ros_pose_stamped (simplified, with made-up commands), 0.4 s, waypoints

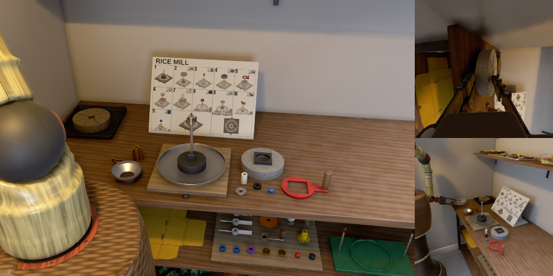R 548 187 46, 93 -13 -34, 34 -4 94, 42. Base. Camera -502 -225 840, 84 -9 -54, -11 -99 1
pose: {position: {x: 0.5476, y: 0.1874, z: 0.0462}, orientation: {x: 0.616, y: 0.538, z: 0.375, w: 0.435}}
gripper: {position: 0.0415}
base: {forward: 0.0000, left: 0.0000, turn_left: 0.000}

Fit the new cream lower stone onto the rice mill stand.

pose: {position: {x: 0.5475, y: 0.1880, z: 0.0480}, orientation: {x: 0.616, y: 0.540, z: 0.375, w: 0.434}}
gripper: {position: 0.0597}
base: {forward: 0.0005, left: 0.0004, turn_left: 0.000}
